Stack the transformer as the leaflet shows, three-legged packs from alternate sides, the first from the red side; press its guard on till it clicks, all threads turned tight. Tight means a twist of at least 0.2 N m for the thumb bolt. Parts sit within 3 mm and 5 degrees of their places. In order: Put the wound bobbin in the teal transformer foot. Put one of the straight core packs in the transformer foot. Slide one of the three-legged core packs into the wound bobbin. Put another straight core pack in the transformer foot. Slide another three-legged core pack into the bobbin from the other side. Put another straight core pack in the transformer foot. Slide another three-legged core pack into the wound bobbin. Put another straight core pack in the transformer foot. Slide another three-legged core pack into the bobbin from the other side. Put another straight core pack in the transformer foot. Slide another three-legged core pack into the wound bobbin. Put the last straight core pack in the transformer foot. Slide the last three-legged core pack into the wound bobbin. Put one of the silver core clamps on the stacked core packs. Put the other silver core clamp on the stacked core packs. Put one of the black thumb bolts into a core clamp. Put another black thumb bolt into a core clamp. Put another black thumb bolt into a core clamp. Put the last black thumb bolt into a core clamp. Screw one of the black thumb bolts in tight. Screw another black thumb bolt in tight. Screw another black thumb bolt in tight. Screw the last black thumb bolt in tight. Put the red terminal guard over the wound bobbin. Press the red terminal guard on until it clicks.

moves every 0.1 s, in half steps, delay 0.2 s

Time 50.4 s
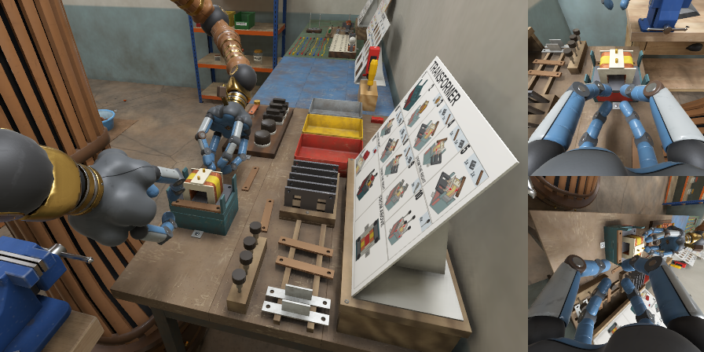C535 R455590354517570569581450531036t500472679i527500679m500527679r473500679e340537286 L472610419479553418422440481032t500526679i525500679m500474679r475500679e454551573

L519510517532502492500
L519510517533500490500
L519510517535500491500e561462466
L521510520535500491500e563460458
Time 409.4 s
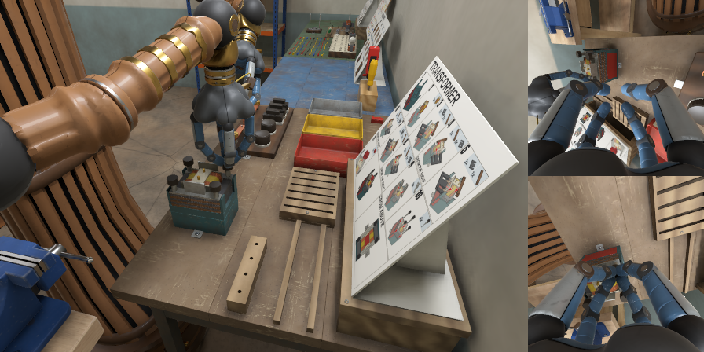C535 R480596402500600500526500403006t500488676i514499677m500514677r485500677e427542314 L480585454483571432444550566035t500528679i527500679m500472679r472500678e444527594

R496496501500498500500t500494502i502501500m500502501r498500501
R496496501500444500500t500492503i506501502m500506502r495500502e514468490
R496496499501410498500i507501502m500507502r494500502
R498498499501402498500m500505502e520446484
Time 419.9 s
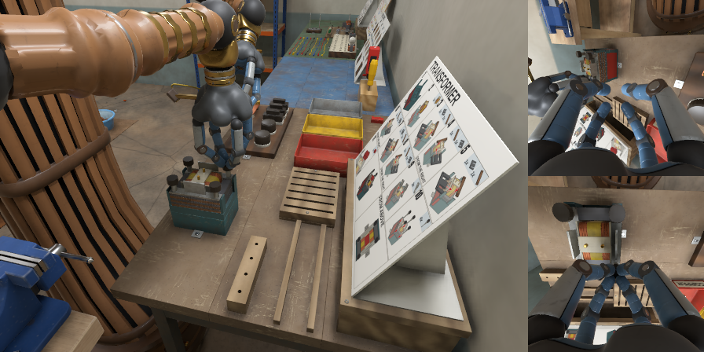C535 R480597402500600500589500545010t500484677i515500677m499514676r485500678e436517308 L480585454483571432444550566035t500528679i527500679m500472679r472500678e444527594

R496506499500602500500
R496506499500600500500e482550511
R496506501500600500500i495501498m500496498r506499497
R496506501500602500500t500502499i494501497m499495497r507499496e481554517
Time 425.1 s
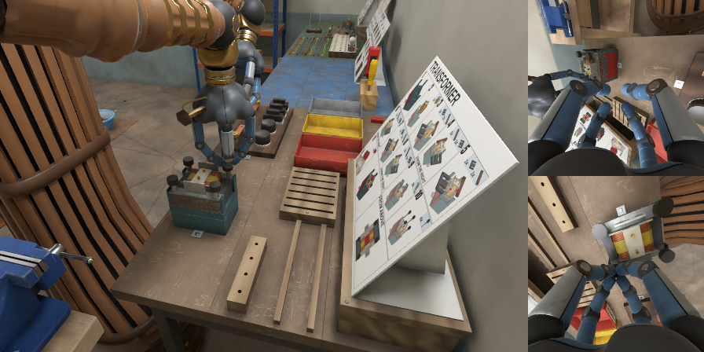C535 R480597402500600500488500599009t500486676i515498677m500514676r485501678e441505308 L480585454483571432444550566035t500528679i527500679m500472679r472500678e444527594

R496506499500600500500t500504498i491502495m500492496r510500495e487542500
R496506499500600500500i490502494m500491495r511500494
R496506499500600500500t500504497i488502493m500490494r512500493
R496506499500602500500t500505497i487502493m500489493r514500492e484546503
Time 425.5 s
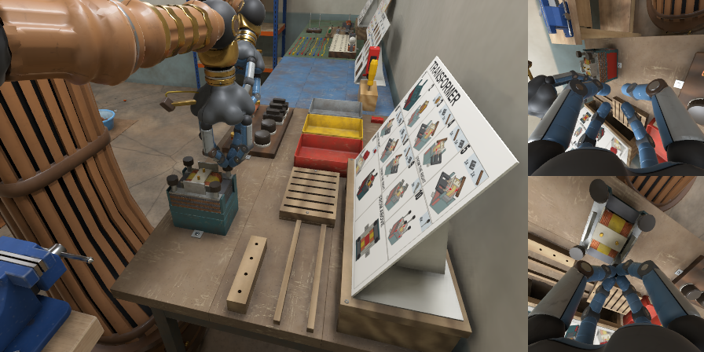C535 R480597402500600500558500581007t500487676i515498677m500514677r486500677e438513308 L480585454483571432444550566035t500528679i527500679m500472679r472500678e444527594

R496506499500602500500t500506496i486502492m500488492
R496506499500600500500t500507496i485502491m500487492r516500491e483550507
R496506499500600500500i484502491m500485491r517500490
R496506499501602498500t500508495i483502489m500484490r518500489e482552511
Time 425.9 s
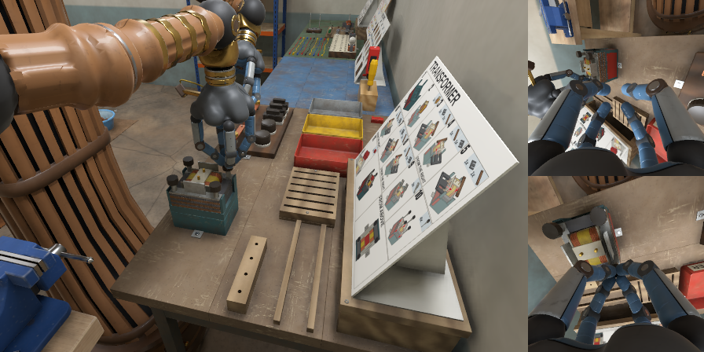C535 R480597402500600499598500519007t500488676i514498677m500514676r486500677e435523309 L480585454483571432444550566035t500528679i527500679m500472679r472500678e444527594

R496506499501602498500t500509495i482502489r519500489
R496506501502602501500t500510494i481502488m500482488r520500487e480554516
R497506501502602501500i480502487m500481488r521500487
R497506501501600498500t500511493i479501486m500480487r522500486
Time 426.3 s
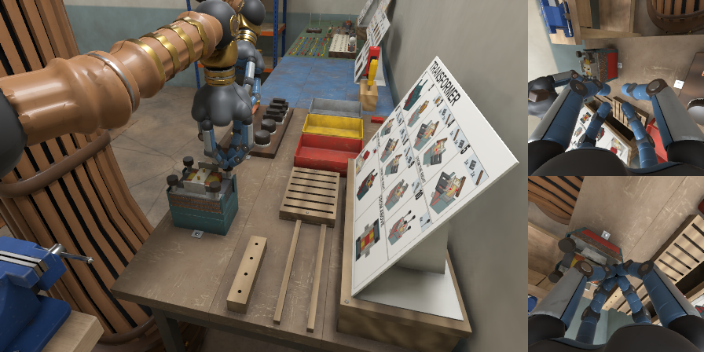C535 R480597402500600499584499446007t500488676i514498677m500514676r486500677e431533311 L480585454483571432444550566035t500528679i527500679m500472679r472500678e444527594

R497506501501578498500t500512493i478501486m500479486r523500485e483544517
R498506499500538500500t500512492i477501485m500478485r524500484
Rt500513491i476501483m500477484r525500483
Rt500514491i475501483m500476483r526500482
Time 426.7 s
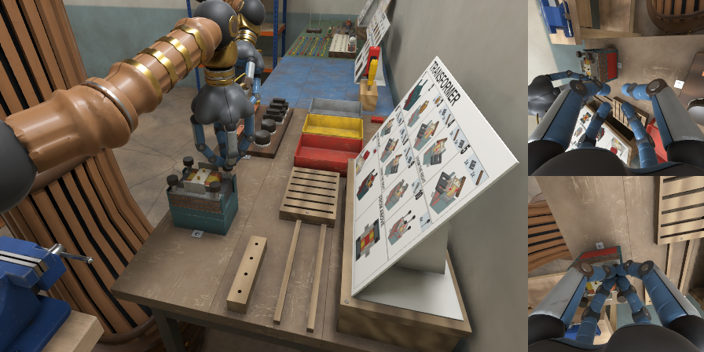C535 R480597402500600500528500404006t500488676i514499677m500514677r486500677e427544315 L480585454483571432444550566035t500528679i527500679m500472679r472500678e444527594

Ri474501482m500475482r527500481
R497502501501510498500t500513492i476501485m500478485r525500484e501498498
R497496501501526498500t500505497i487501492m500488493r513500492e505484491
R498494499500504500500t500496502i500501500m500501500r499500500e515466488
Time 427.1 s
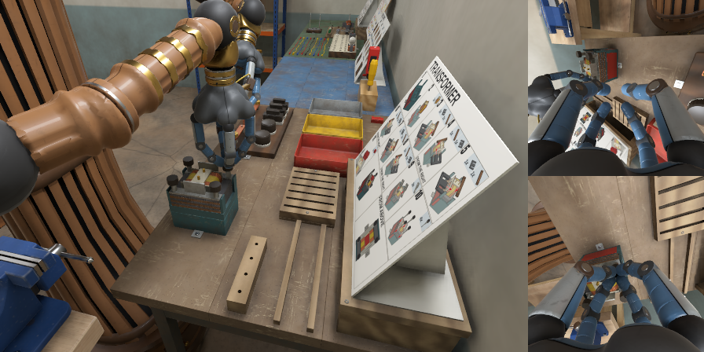C535 R480597402500600500526500403006t500488676i514499677m500514677r486500677e427544314 L480585454483571432444550566035t500528679i527500679m500472679r472500678e444527594

R498494499500450500500t500492503i505501502m500506502r494499502e519454483
R497494501503414499500t500491504i507501503m501507503r493500502
R496496499502404501500t500495502i506501502e516450484
R495498496500402500500m500502501r498500501
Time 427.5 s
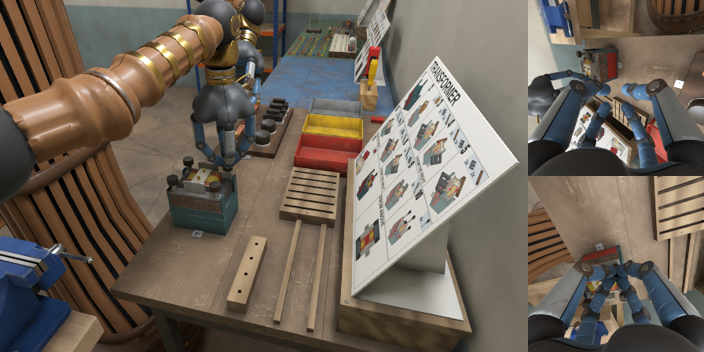C535 R480596402500600499543499410014t500483678i516500678m500516677r483500678e430535311 L480585454483571432444550566035t500528679i527500679m500472679r472500678e444527594

R499498497500402500500e518450489
R498500499500404500500i499500500r501500500
R499498497500408500500i499500500e515456493
R496498499502414501500e508476496
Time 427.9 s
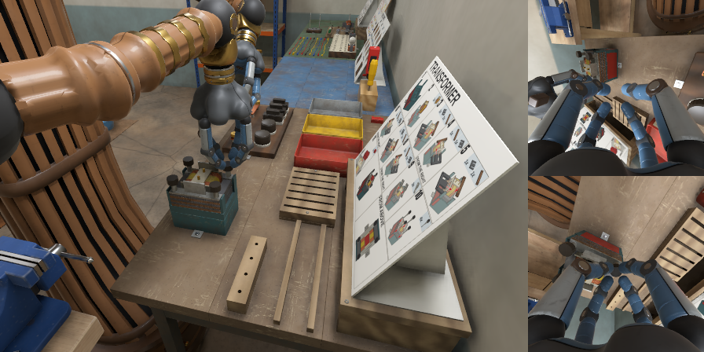C535 R480596402500600499593499464021t500480679i520500679m500520679r480500679e434524309 L480585454483571432444550566035t500528679i527500679m500472679r472500678e444527594

R498498499502414501500
R496498499500408500500
R496498499500404500500
R498500499500404500500e515462501
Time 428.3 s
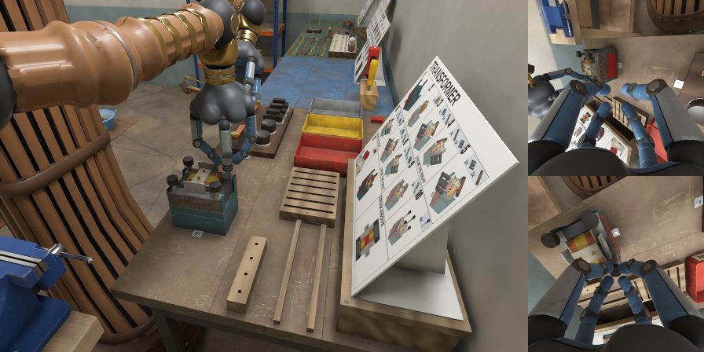C535 R480596402500600500595500531021t500480679i519500679m500520679r480500679e436518308 L480585454483571432444550566035t500528679i527500679m500472679r472500678e444527594

R498500499500406500500
R497498497500406500500
R497498497500406500500e514460503
R496498499500408500500
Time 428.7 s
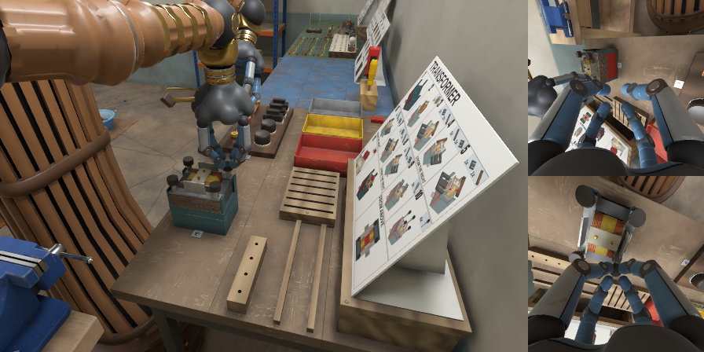C535 R480596402500600500557500582021t500480679i519500679m500520679r480500679e438512308 L480585454483571432444550566035t500528679i527500679m500472679r472500678e444527594

R498498499500408500500
R498498499500406500500e511466504
R498498499500406500500
R496498499500406500500
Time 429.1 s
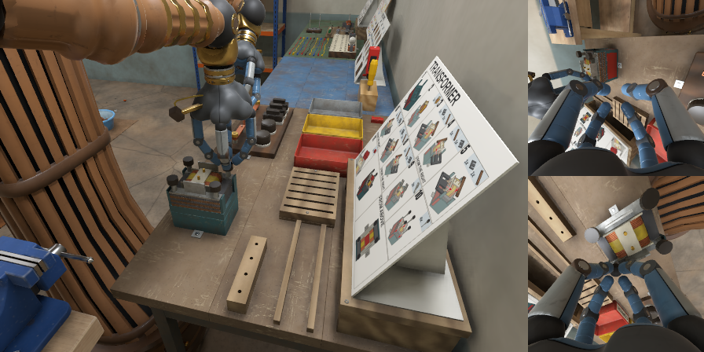C535 R480596402500600500479500598021t500480679i519500679m500520679r480500679e442502308 L480585454483571432444550566035t500528679i527500679m500472679r472500678e444527594

R496500499500406500500e508472503
R497498497500406500500
R498498499500406500500
R498498499500406500500e508476507
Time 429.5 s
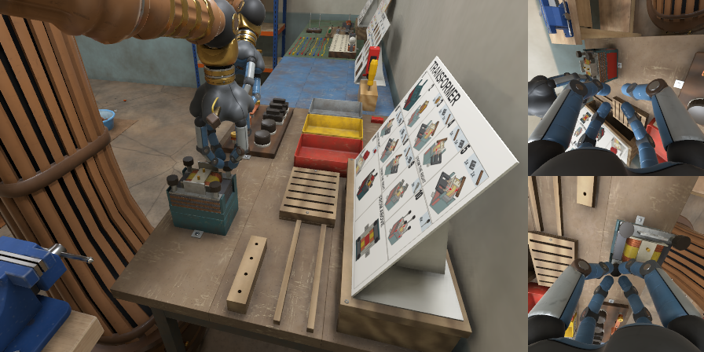C535 R480596402500600500425500566021t500480679i519500679m500520679r480500679e443497309 L480585454483571432444550566035t500528679i527500679m500472679r472500678e444527594

R496502499500416500500t500505500i495500500m500495500r505500500
R497506497500440500500t500506497i492500496m500492496r508500496
R496510499500478500500t500502500i498500500m500498500r502500500e505496504
R498506499501536498500t500504498i495499497m500495497r506500497
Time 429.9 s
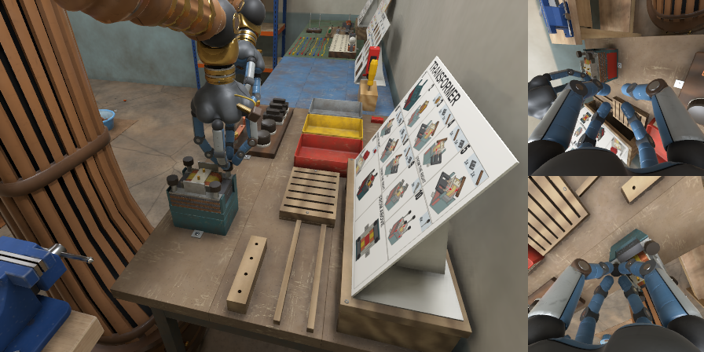C535 R480596402500600499400500502019t500481679i519500679m500519679r481500679e445491311 L480585454483571432444550566035t500528679i527500679m500472679r472500678e444526594

R498504499500580500500t500505498i493499497m500493497r508500497
R496504499502594501500i492499496e490536492
R497504497500596500500i492500496
R497506497500598500500m499495498r506499497e491534495
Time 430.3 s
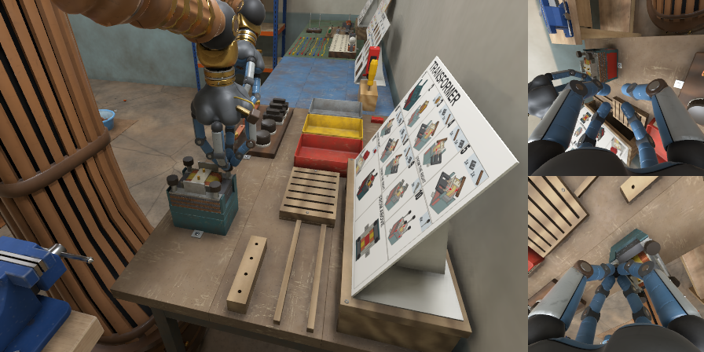C535 R480597402500600499402500520012t500484678i516500678m501516678r484500678e444493310 L480585454483571432444550566035t500528679i527500679m500472679r472500678e444527594

R498506499500598500500m500495497
R498508499500596500500t500503499i493501497m500494497r507499496
R499508497500596500500t500504498i492501496m499493496r508500495e491536497
R497508497500598500500i490501495m499492496r509500495e492532499
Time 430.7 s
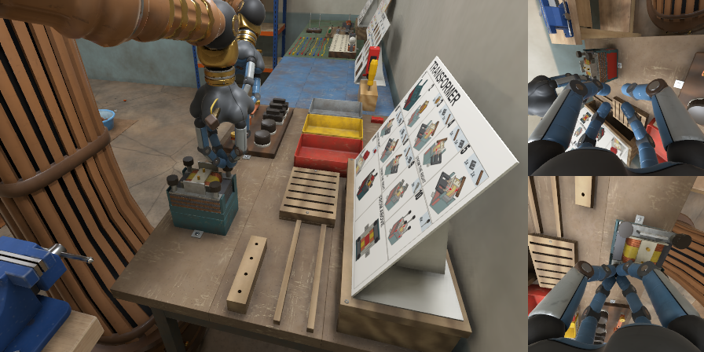C535 R480597402500600500447500585007t500487677i514499677m501513677r486500678e442502308 L480585454483571432444550566035t500528679i527500679m500472679r472500678e444527594

R496508499500598500500t500505497i489501494m499491495r510500494
R496508499500596500500i488501494m500489494r511500494
R496508499500598500500t500506497i487501493r513500493
R496508499500600500500t500506496i486501492m500487492r514500492e487542500
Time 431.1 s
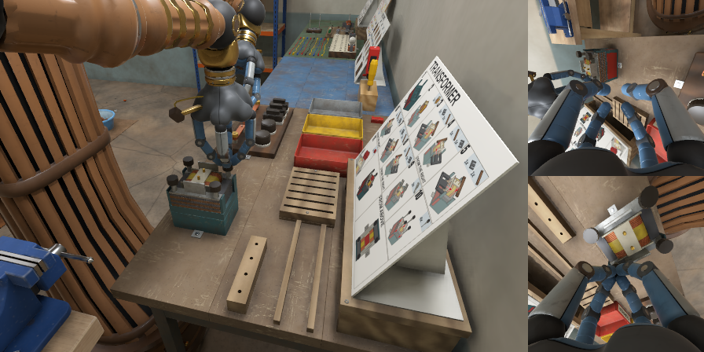C535 R480597402500600500517500598006t500488677i514499677m500513677r486500678e439509308 L480585454483571432444550566035t500528679i527500679m500472679r472500678e444527594

R496508499500600500500t500507496i485501491m500486492r515500491e489540502
R496508499500602500500t500508495i484501490m500485491r516500490e486546504
R496508499500602500500t500509495i483501490m500484491r517500490
R496508499500600500500i482501489m500483489r518500489
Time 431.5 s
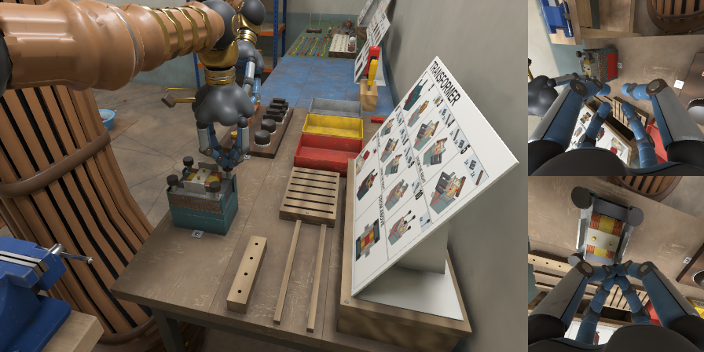C535 R480597402500600500574500568006t500488677i514499677m500513677r486500678e437515308 L480585454483571432444550566035t500528679i527500679m500472679r472500678e444527594

R496508499500600500500t500510494i481501488m500482489r519500488e482552509
R496508499500602500500t500511493i480501487m500481488r520500487e482550509
R496508499500602500500e482552511
R496508499500600500500e480556514
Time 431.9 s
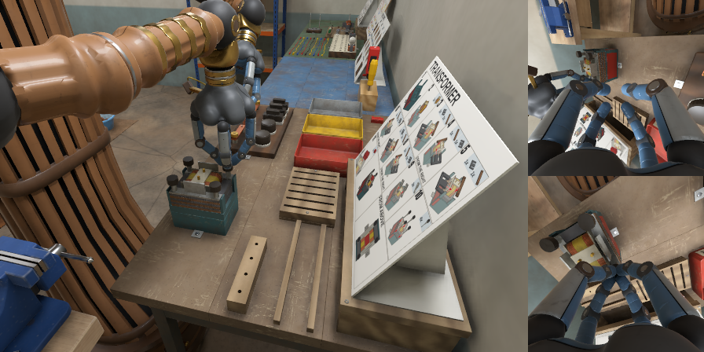C535 R480597402500600500600500498006t500488677i514499677m500513677r486500678e434526309 L480585454483571432444550566035t500528679i527500679m500472679r472500678e444527594

R496508501501600498500e478558516
R496508501501604498500e476558519
R496508501502604501500e478558522
R497508501502574501500
